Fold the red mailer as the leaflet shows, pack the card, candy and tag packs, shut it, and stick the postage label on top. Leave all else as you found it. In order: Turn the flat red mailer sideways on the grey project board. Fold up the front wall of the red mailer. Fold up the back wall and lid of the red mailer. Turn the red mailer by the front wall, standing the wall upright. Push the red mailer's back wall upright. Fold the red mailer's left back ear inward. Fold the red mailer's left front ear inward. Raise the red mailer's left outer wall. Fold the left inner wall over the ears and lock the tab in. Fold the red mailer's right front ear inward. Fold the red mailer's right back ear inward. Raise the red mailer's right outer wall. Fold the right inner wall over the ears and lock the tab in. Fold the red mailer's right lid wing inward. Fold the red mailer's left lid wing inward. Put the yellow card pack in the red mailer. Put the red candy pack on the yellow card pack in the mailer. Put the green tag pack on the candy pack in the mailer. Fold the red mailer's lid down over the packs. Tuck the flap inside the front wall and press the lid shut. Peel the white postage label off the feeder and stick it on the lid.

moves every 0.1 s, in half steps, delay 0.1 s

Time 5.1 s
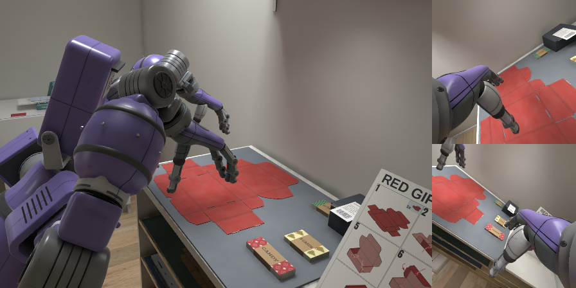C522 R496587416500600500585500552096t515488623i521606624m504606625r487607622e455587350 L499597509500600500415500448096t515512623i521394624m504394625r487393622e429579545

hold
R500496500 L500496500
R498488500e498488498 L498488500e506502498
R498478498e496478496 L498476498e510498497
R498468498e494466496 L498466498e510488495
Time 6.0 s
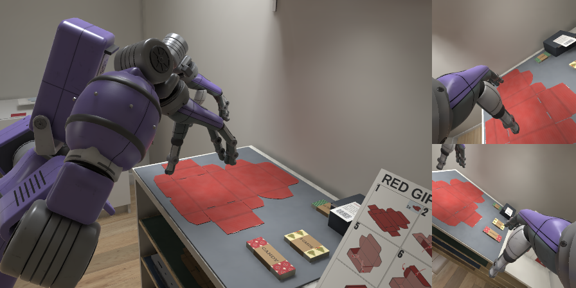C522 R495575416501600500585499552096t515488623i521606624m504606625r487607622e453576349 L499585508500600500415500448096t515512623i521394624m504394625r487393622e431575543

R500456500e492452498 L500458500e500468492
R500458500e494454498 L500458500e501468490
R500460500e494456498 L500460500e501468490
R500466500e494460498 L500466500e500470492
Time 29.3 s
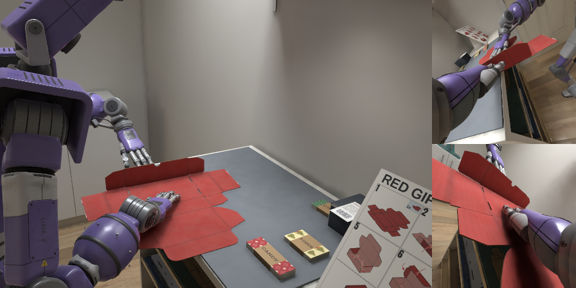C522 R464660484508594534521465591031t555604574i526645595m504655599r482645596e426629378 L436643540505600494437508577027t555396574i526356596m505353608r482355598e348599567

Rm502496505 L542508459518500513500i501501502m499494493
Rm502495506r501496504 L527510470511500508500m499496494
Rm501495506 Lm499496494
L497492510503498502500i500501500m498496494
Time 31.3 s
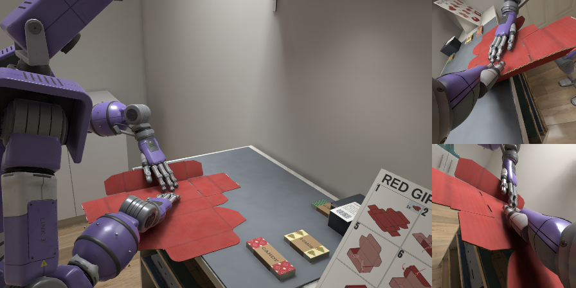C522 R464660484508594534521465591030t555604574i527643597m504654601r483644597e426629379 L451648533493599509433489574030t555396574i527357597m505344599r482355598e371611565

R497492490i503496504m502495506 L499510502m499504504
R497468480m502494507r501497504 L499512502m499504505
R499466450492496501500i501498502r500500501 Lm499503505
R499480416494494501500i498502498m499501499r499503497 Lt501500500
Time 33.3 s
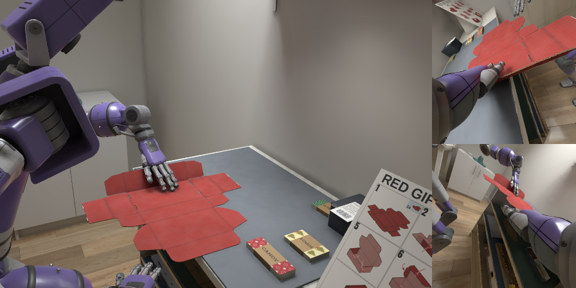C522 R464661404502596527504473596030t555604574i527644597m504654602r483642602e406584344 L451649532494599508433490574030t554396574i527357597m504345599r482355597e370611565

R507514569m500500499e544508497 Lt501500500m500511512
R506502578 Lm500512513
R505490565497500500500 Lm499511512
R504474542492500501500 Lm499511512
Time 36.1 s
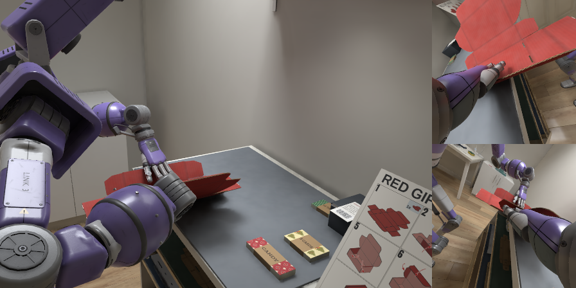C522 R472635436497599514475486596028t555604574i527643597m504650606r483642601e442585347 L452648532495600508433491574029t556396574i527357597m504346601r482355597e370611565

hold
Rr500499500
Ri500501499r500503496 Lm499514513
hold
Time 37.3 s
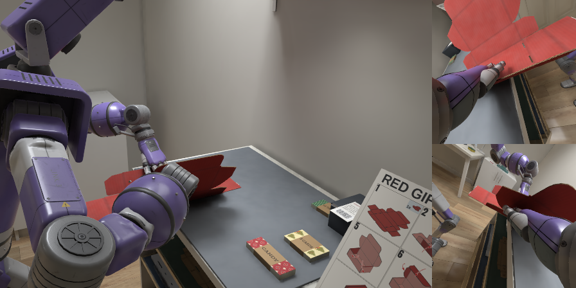C522 R472637450497600509473491596028t555604574i526643597m504650606r483642601e456585353 L452648532495600508434491574029t556396574i527357597m504347602r482355597e370611565

R514514567491500496500r500499500
R511514567491500496500r500503496 Lm500514513
R503506568488500496500i500502497
R493500569484502496500i499500500
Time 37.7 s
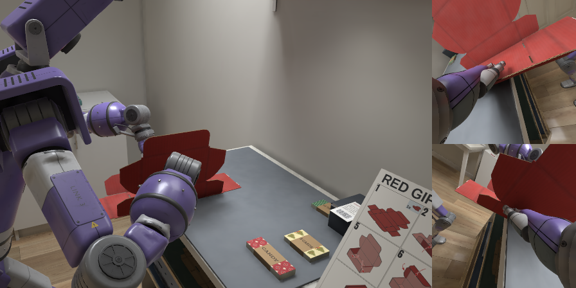C522 R475640463499600502473498596029t555604574i527645596m504650606r483641603e463603368 L452648532495600508434491574029t556396574i527357597m504347602r482355597e370611564

R483504564484502496500i500501498m500504494
R481516558486500495500m499505493
R487516535491500496500m499506492
R494508515i500501498r500499500
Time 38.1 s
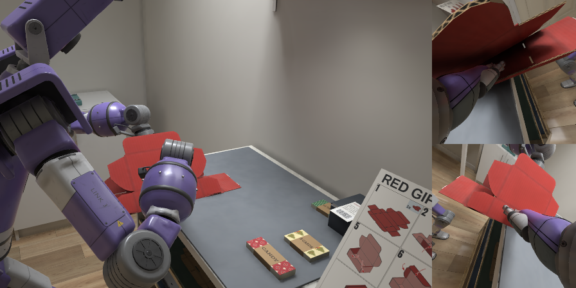C522 R471641475503600491474509596028t555604574i526643598m505650607r483642601e470613388 L452648533495600508433491574028t556396574i527357597m503348603r482355597e370611565

Ri500501498m499505492r499503496 Lm501512511
Ri500501498m498505491 Lm502511511
Ri501502497m498506491
Rm499504491 Lm503510510
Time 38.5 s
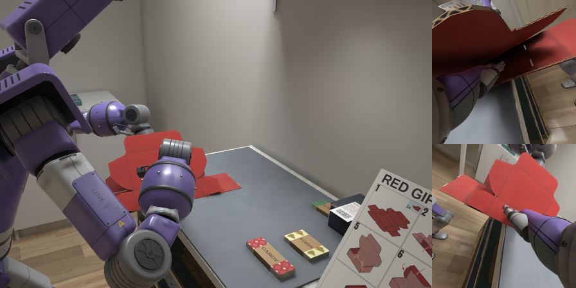C522 R471641476503600492474508596028t555604574i526641600m504653602r482642601e470614388 L452648533495600507433491574028t556396574i527357597m503348604r482355597e370611565

Rm499504493r500503496
R504502495m500502497 Lm503510509
R510494475499498502500
R518488454503498502500m501500501 Lm503509509
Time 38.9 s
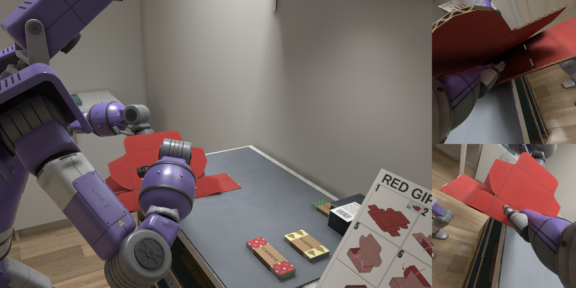C522 R471641475503600492474509596030t555604574i527641600m503656596r483642601e470614388 L452648533495600507433491574028t556396574i527357597m504348603r482355597e369611565

R523486440506500502500m501499502 Lm503509509
R524490439506502502500m501499503
R525498434506502502500m501501501
R527508431506504502500m500499503 L494504498m503509509
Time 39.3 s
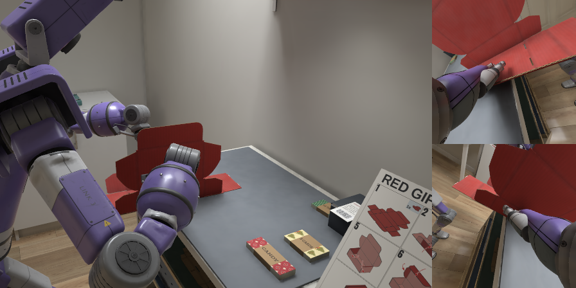C522 R476639463501600496474504596030t555604574i527641600m504655598r483642601e467606375 L452648533495600507433491573029t556396574i527357597m504347603r482355597e370611565

R530514428506504502500m500498503 L490474497
R526514430503504502500 L486446495m503508508
R515508444502506501500 L492446497504502505500m501503502
R507502456500508500500m500499501e484442464 L500464500499502502500m498494494
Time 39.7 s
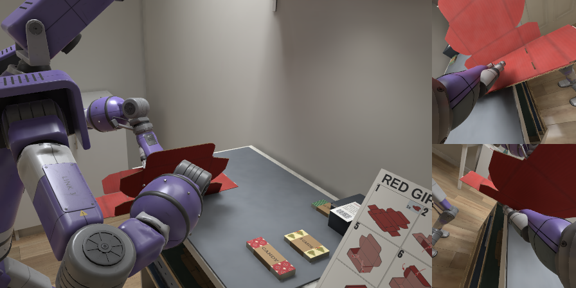C522 R481641449500600500477500597029t555604574i527641600m504654601r483642601e461593360 L450641532492599509434488574025t556396574i527357597m507355611r482355597e371609566

R504500464500506500500e491438471 L502476501497502500500m498492492
R502498462500506500500e501406474 L503478502498502499500m498493493
R502498462e524354490 L502478501498502499500
R501498461499506502500e540326516 L503482502494506498500
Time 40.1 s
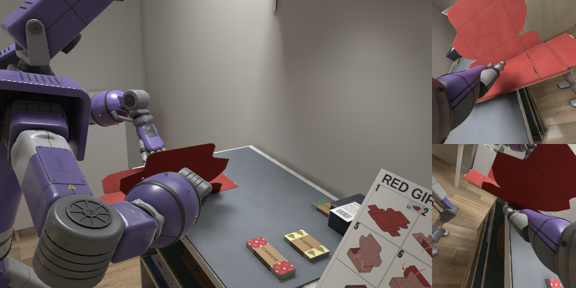C522 R482641441500600501481499598029t555604574i527641600m504653602r483642601e459577353 L450635532493599508435489575029t556396574i527357597m504347603r482355597e373607567

R509498447500510500500 L505486504489510495500
R508498437498512499500 L506490505486512492500
R509496440498512499500 L506490505483512490500
R504498464500508500500 L513488507479516488500
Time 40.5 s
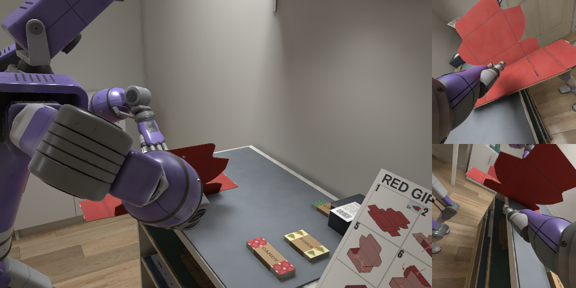C522 R484640428500600500489500599029t555604574i527641600m504653602r483642601e462545355 L452632533499600498441501581029t556396574i527357597m504347602r482355597e372607568

L517488510476518485500
L520488510473520486500
L520488510473520486500
L520488510474520484500
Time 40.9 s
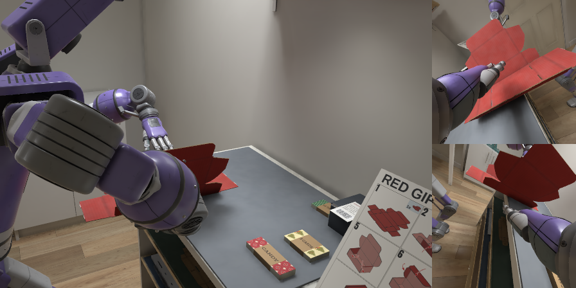C522 R484640427500600501491499600029t555604574i527641600m504653602r483642601e461544354 L456629534508597479454522586029t556396574i527357597m504347602r482355597e374609566

L520488510474520484500
L520488510474522484500
L519490508478518486500
L512496504487510493500
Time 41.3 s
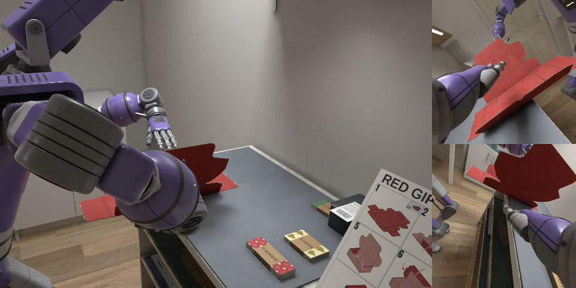C522 R484640427500600500491500600029t555604574i527641600m504653602r483642601e461544354 L460627535514591462469541586029t556396574i527357597m504347602r482355597e379611564

hold
hold
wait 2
Rr500502497
Rt508496501i499501498
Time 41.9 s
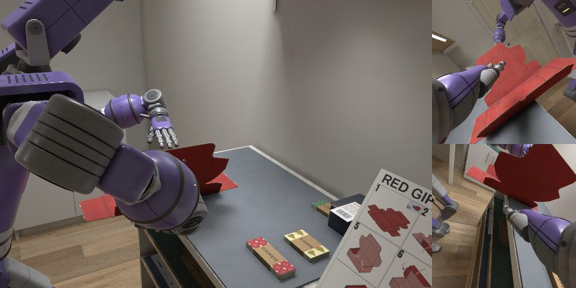C522 R484640427500600500491500600029t555604574i527641600m504653602r483642601e461544354 L461626535514590458472544585029t556396574i527357597m504347602r482355597e382611564

Rt527473512i498499501m500496503r500503496
Rt527440529i496493505m500488506r502497501
Rt500411538i496491505m500483505r503495502
Rt455400527m500486502r504489504
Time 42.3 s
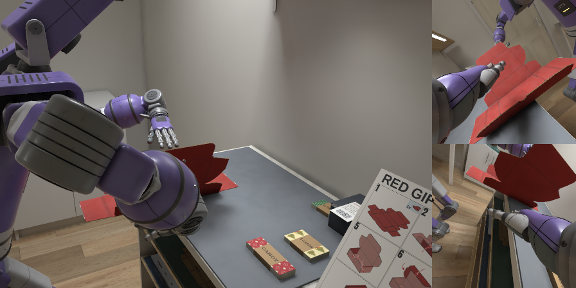C522 R484640427500600500491500600076t582546604i523634606m504640608r485638604e461544354 L461626535514590459472544585029t556396574i527357597m504347602r482355597e382611564

Rt437419504i498496501r503493500
Rt450455492m500495499
Rt475479489
Rt493492494
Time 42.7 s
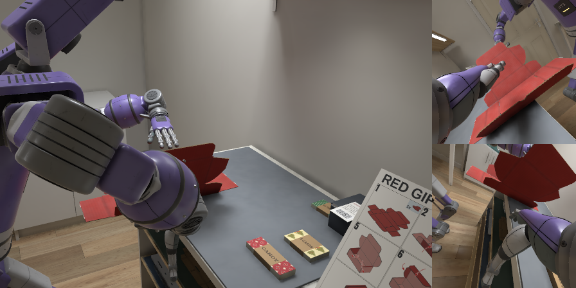C522 R484640427500600500491500600096t521468612i521630607m505631608r488631604e461544354 L461626535514590459472544585029t556396574i527357597m504347602r482355597e382611564

Rt494497497 Lt503502501i499501502
Rt498499498 Lt518519511i498508509m500506506r501502502
Rt499500499 Lt521547530i496522520m500519515r502511510
Lt500574543i496531523m500533520r503518515
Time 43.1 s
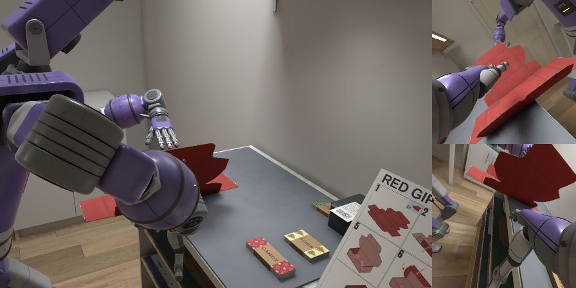C522 R484640427500600500491500600096t514464606i521630607m505630608r488631604e461544354 L461626535514590459472544585035t567407581i525362603m504351606r483357599e382611564

Lt457589539i497523515m500533514r504532519
Lt442571520i498516508m500526508
Lt460538504i499508503m500514503r502516507
Lt484518496r501506502
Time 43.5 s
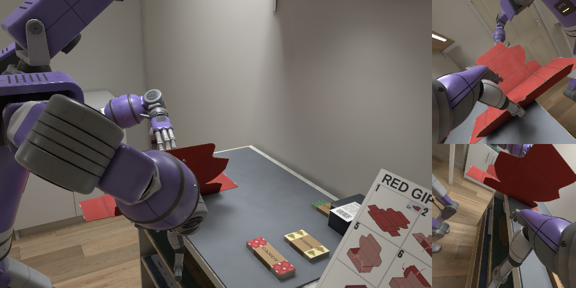C522 R484640427500600500491500600096t515464606i521630607m505630608r488631604e461544354 L461626535514590459472544585096t528502626i521392623m504390625r487389620e382611564

Lt491507498
L494508505494500498500t493494500i500503500m500506500r500507501
L484522516482500494500t495486501i500508500m500512500r500512501
L483524517480500493500t499485501i500508500m500512500r500513500
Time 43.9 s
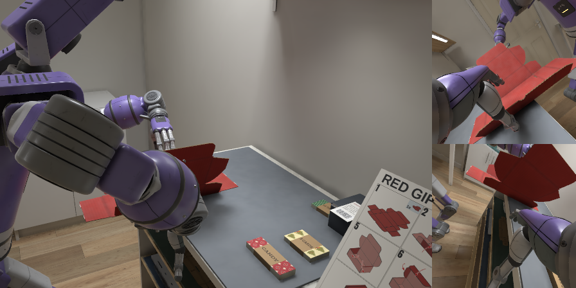C522 R484640426500600500491500600096t515464606i521630607m505630608r488631604e461544354 L460627536515588456473547584092t516507624i521401626m504397625r487396622e381612563

L493514510488500496500t500488500i500506499m500512500r500511500
Lt500488500i500508499m500512500r500511500
L500500500t500487500i500509499m500512500r500512500
Lt500488500i500510500m500512500r500512500
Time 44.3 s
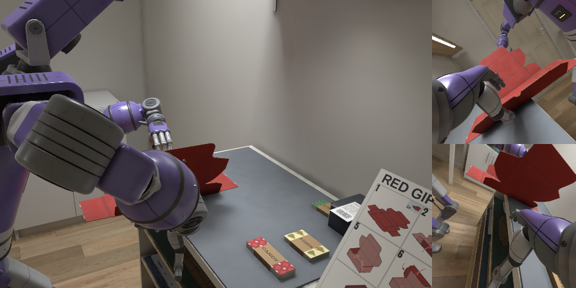C522 R484640427500600500491500600096t515464606i521630607m505630608r488631604e461544354 L459630538517584449474554580061t515489625i521412626m504413625r487413622e379614562

Lt500490500i500512500m500512500r500512500
R502500504502502501500 Lt500492500i500512500m500512500r500511500
R509498514504506505500 Lt500498500i500507500m500505500r500505500
R517498527507514510500 Lt500498500i500505500m500504500r500504500
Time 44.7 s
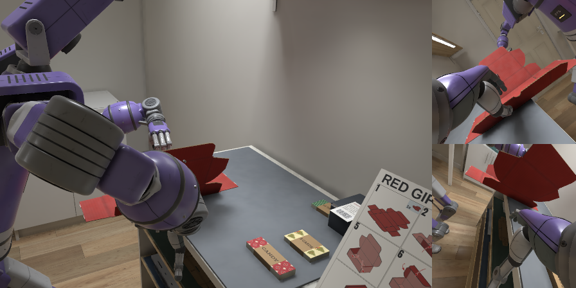C522 R484640428499600502493498600096t515464606i521630607m505630608r488631604e461546354 L458630538517584449474554580034t515477625i521428625m504429625r488428622e379614562

R524496539511520515500e504552491 Lt500496499m500502499
R533490551515528521500e503572490 Lt500500499i500501500m500501500r500501500
R541484556517534524500 Lt500501500i500501500
R547482561521540530500 Lt500501500r500501500
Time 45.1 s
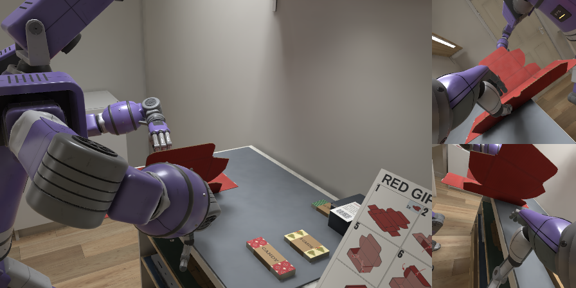C522 R490638438486598513513489599096t515464606i521630607m505630608r488631604e462559353 L458630538517584449474554580031t515476624i521430625m504430625r488430622e379614562

R554476561523546536500 Lr500501500
R560472558524552542500e496608512 Lt500499500
R564470548525554548500e492608519
R565470537529556553500e486608527
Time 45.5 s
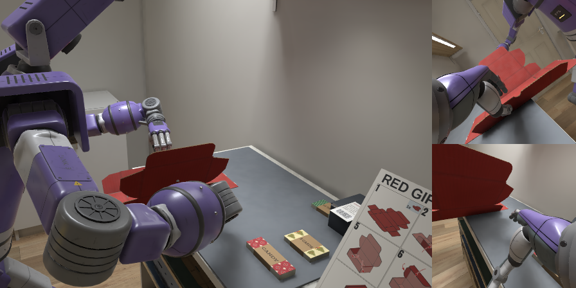C522 R500633450469589534546483587096t515464606i521630607m505630608r488631604e462576354 L458630538517584449474554580030t515476624i521431625m504430625r488430622e379614562

R566472528529558555500e481606533
R563480516528556560500e478600538
R558488505528550560500e478588541
R551494497528544557500e477578542
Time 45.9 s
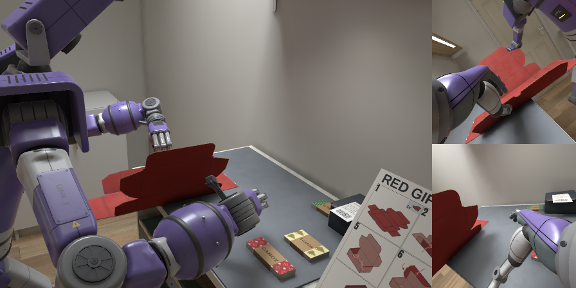C522 R514626456457562566581495558096t515464606i521630607m505630608r488631604e458598361 L458630538517584449474554580030t515476624i521431625m504430625r488431622e379614562

R543502492526540553500e476568540
R533506492521532547500e480552535
R523508492516524536500e485538528
R516506494511516525500e488526521
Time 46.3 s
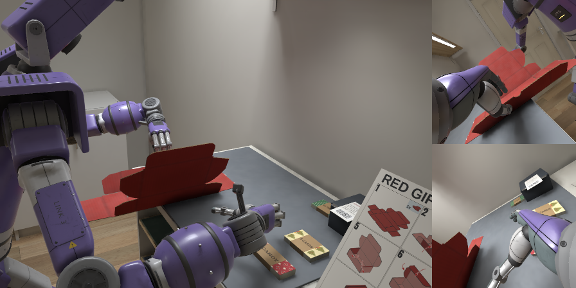C522 R522626455459532586591520536096t515464606i521630607m505630608r488631604e454613369 L458630538517584449474554580030t515476624i521431625m504430625r488431622e379614562

R508504496505508514500e493514510
hold
hold
hold
hold
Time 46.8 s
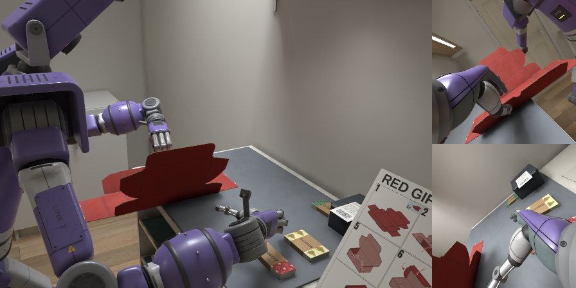C522 R524626454462526589591527532096t515464606i521630607m505630608r488631604e452616372 L458630538517584449474554580030t515476624i521431625m504430625r488431622e379614562

L505512494t500497500i500505500m500505500r500505500
L507522487t500496500
L507526483i500506500m500505500r500506500
L509526484t500497500i500506500m500505500r500506500
L509526484t500497500i500506500m500505500r500506500
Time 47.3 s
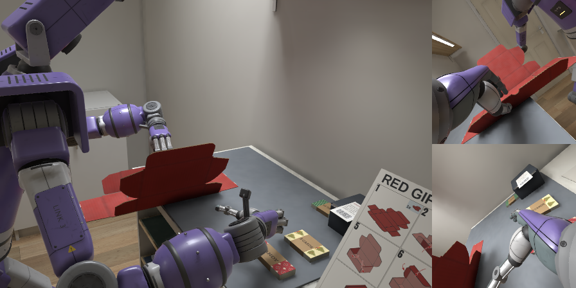C522 R524626454462526589591527532096t515464606i521630607m505630608r488631604e452616372 L459633536517584449474554580022t515472624i521436626m504435625r488436622e380616560

L508524486t500497501i500506500m500505500r500506500
L504516491t500496501i500506500m500505500r500506500
Lt500495500i500506500m500505500r500506500
Lt500493500i500506500m500506500r500506500
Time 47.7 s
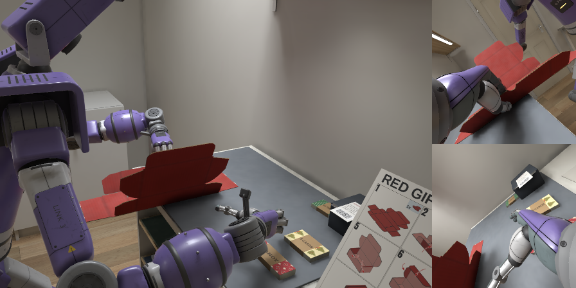C522 R524626454462526589591527532096t515464606i521630607m505630608r488631604e452616372 L461638533517584449474554580011t515469625i521443626m504441626r487443622e381618558

Lt500493500m500506500
Lt500494500i500503499
Lt500498499i500504498m500501499r500502500
Lt500491496i500508497m500501498r500504500
